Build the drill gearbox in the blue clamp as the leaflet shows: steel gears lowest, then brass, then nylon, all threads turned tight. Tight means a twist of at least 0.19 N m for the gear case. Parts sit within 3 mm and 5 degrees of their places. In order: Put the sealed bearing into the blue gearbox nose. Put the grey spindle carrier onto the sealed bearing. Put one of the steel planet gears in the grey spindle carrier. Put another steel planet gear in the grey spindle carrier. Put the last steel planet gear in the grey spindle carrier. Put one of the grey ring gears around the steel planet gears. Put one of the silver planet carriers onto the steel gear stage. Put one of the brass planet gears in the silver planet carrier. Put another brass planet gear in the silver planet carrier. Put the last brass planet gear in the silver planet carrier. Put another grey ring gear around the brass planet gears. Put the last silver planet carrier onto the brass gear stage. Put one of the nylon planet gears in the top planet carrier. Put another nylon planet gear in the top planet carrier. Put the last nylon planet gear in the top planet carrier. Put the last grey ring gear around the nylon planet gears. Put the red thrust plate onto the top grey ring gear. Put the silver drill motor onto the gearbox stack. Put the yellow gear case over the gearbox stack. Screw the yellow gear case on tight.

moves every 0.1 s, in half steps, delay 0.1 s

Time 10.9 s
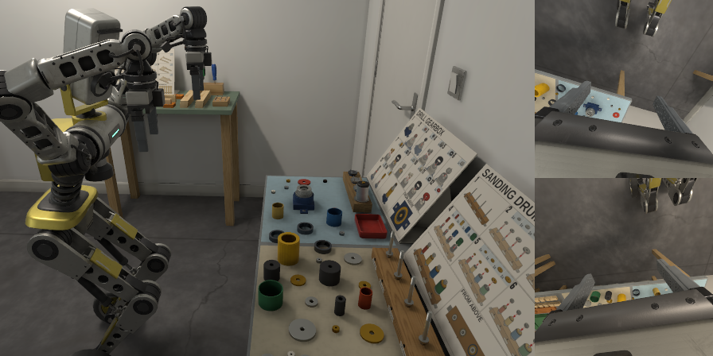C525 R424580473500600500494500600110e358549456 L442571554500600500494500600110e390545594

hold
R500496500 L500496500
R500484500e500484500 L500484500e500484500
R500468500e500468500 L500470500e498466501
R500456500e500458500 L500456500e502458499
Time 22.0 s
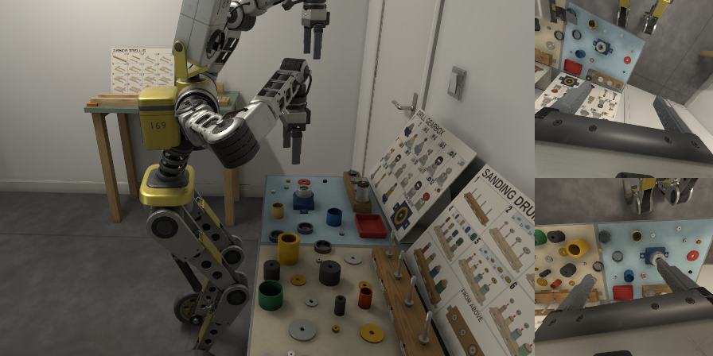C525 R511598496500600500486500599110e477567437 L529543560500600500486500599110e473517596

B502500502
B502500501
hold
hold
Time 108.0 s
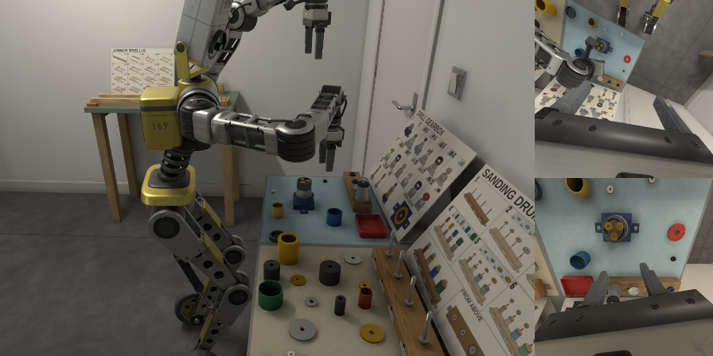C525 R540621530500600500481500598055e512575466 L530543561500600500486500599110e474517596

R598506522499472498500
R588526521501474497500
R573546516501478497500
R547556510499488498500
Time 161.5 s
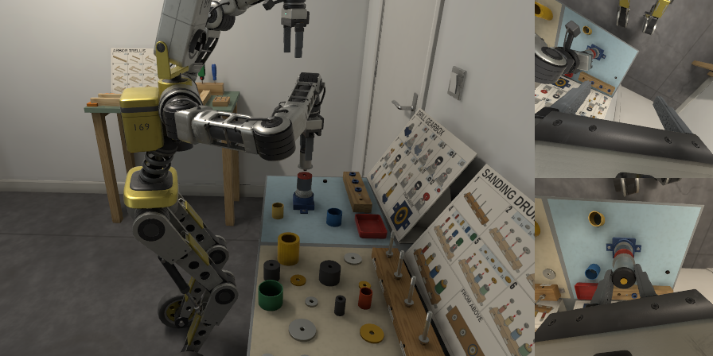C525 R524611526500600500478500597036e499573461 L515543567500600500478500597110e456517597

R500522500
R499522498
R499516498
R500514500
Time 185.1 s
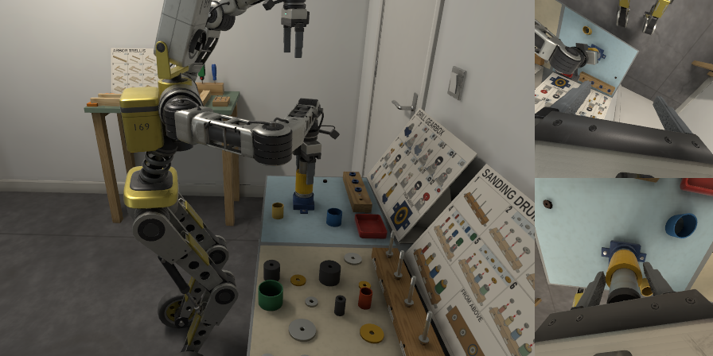C525 R524630526500600500541500409066e498576459 L515543567500600500478500598110e456517597

R500502500500478500500
R500500500500496500500
hold
hold
R500500500500502500460
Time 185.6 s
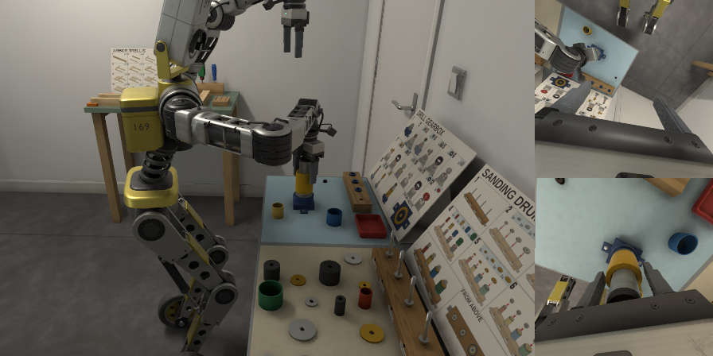C525 R524630526500600500557500418066e498576459 L514543567500600500478500597110e456516597

R500500500500500500460
R500500500500500500460
R500500500500500500490
R500500500500508500490
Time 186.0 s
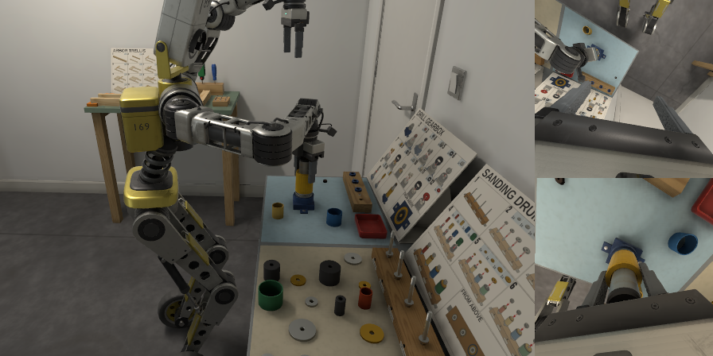C525 R524630526500600500557500418054e498576459 L515543567500600500478500597110e456516597

R500500500500544500490
R500500500500584500500e497494499
R500500500500602500500
R500500500500606500500
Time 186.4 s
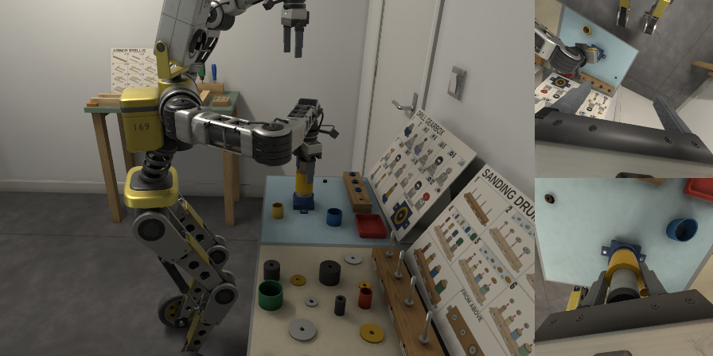C525 R524630526500600500529500404054e498576459 L515542567500600500478500597110e456516597

R500500500500606500500
R500500500500606500500
R500500500500608500500e498498501
R500500500500608500500
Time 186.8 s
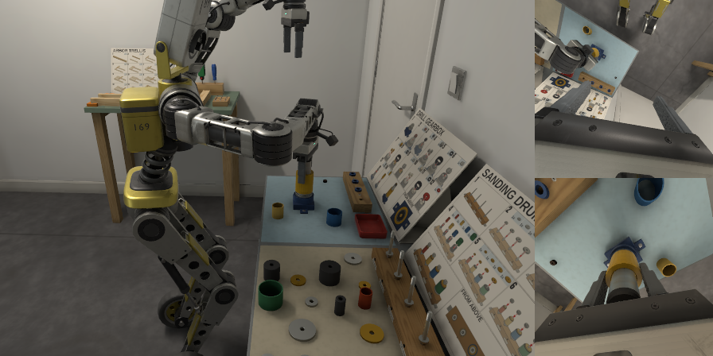C525 R524630526500600500453500412054e498576459 L515543567500600500478500597110e456517597

R500500500500606500500
R500500500500606500500e500498500
R499500498500606500500
R499500498500606500500
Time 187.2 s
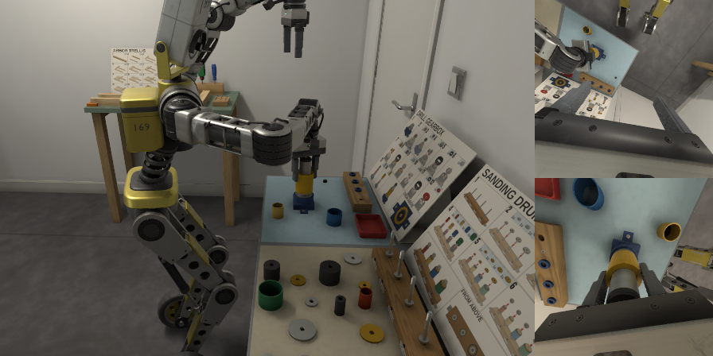C525 R524630526500600500404500472054e498576459 L515543567500600500478500598110e456517597

R499500498500608500500e498498501
R499500498500608500500
R499500498500606500500
R499500498500606500500e499498498
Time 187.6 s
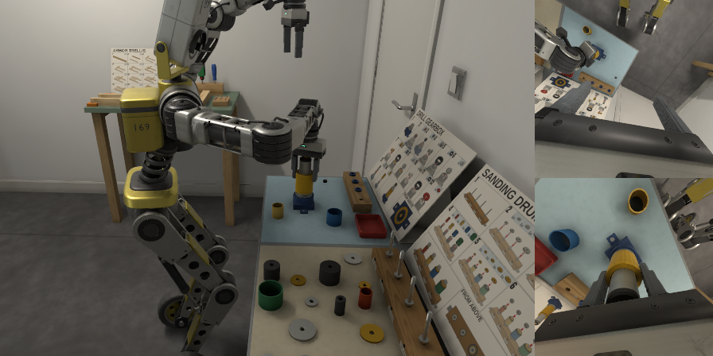C525 R524630526500600500412500548054e498576459 L515543567500600500478500597110e456517597

R499500498500606500500
R499500498500608500500
R499500498500608500500e499496503
R499500498500606500500
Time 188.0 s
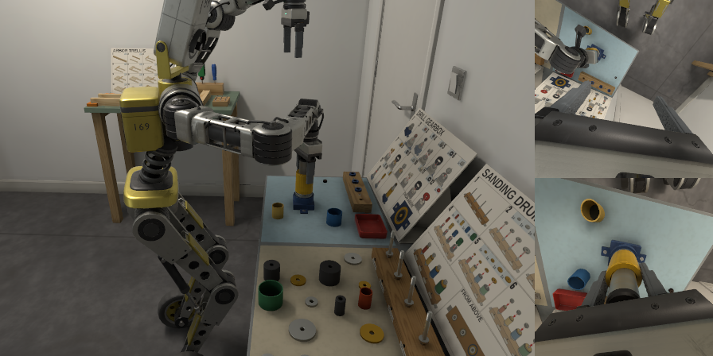C525 R524630526500600500473500596054e498576459 L515543567500600500478500597110e456516597

R500500500500606500500
R500500500500606500500
R500500500500608500500
R500500500500608500500e500494500
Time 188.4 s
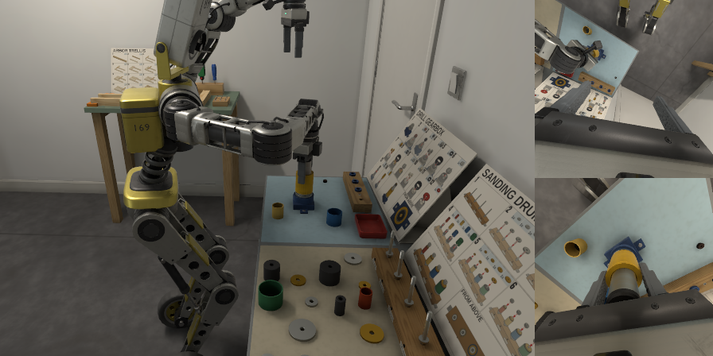C525 R524630526500600500549500587054e498576459 L514542567500600500478500597110e456517597

R500500500500606500500
R500500500500598500500
R500500500500564500500
hold
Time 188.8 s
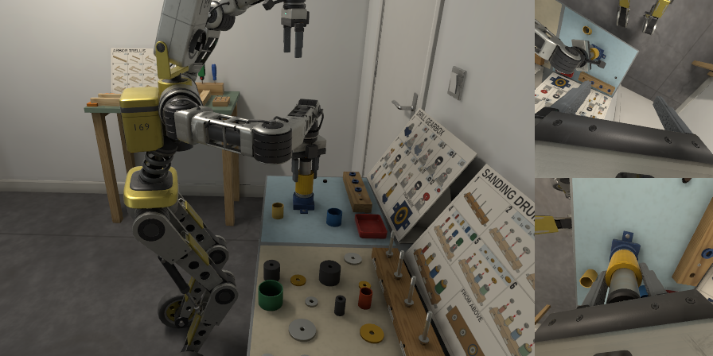C525 R524630526500600500593500537054e498575459 L515543567500600500478500598110e456517597

hold
hold
R500500500500500500512
hold
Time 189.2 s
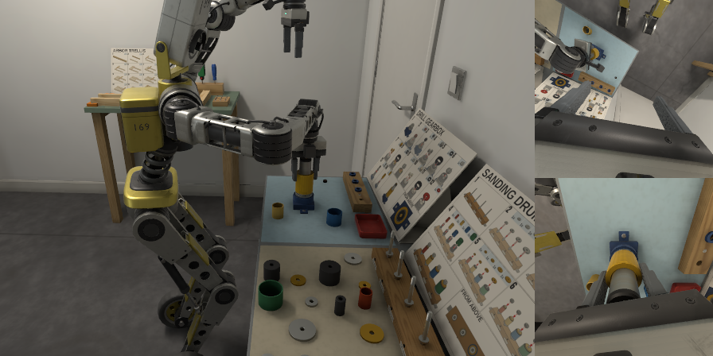C525 R524630526500600500598500518054e498576459 L514543567500600500478500597110e456517597

hold
hold
R500500500500476500500
R500500500500434500500
R500500500500404500500e499498498
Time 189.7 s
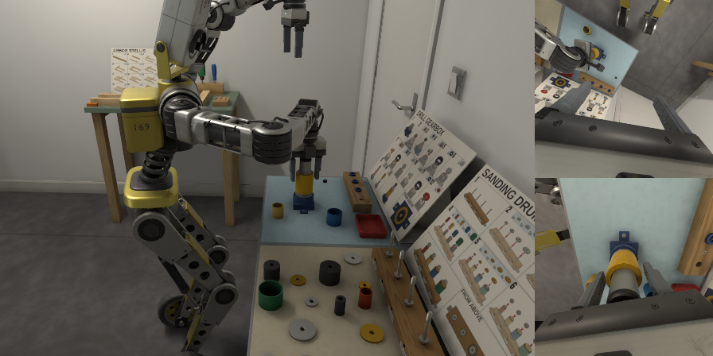C525 R524630526500600500597500525066e498576459 L515543567500600500478500597110e456517597

R500500500500396500500
R500500500500394500500
R500500500500394500500
R500500500500394500500e498498501
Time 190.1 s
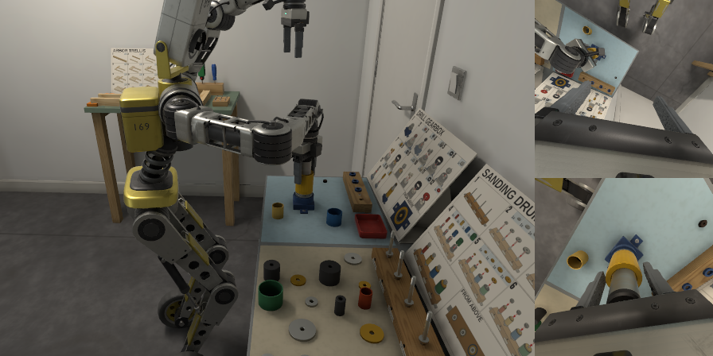C525 R524630526500600500555500584066e497576459 L514543567500600500478500597110e456516597

R500500500500394500500
R500500500500394500500
R500500500500394500500e500496500
R500500500500392500500
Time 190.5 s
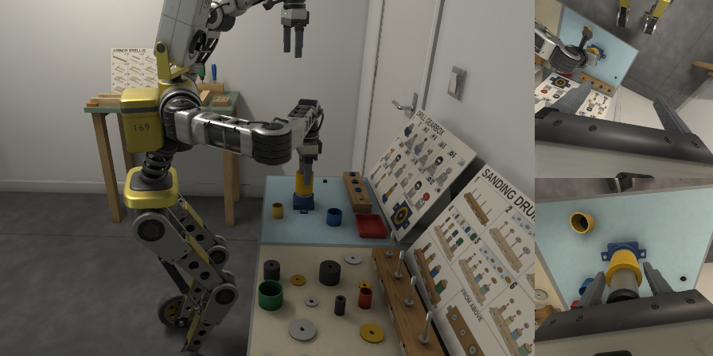C525 R524630526500600500489500599066e497576459 L514543567500600500478500597110e456517597

R500498500500392500500
R500500500500394500500
R500500500500394500500
R500500500500394500500e501498502
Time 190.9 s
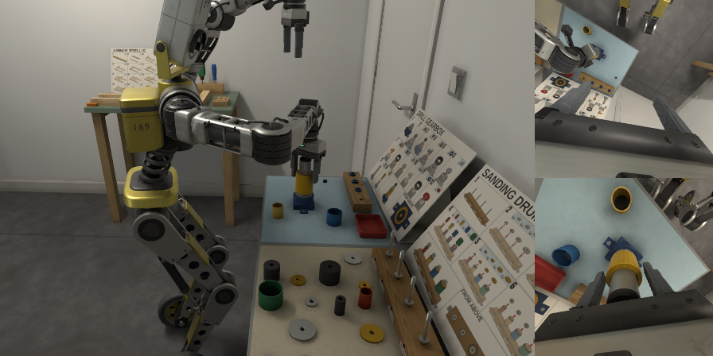C525 R524630526500600501422499562066e497576459 L515543567500600500478500597110e456517597

R500500500500394500500
R500500500499394498500
R500500500499394498500
R500500500500392500500e498494501
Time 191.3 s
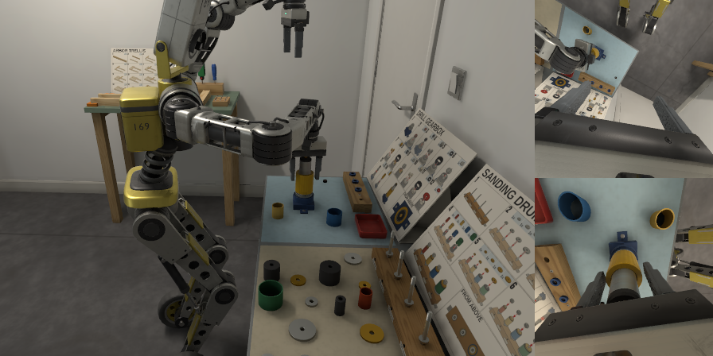C525 R524630526500600500402500479066e498576459 L514543567500600500478500597110e456516597

R500500500500392500500
R500500500500394500500
R500500500500394500500
R500500500500394500500
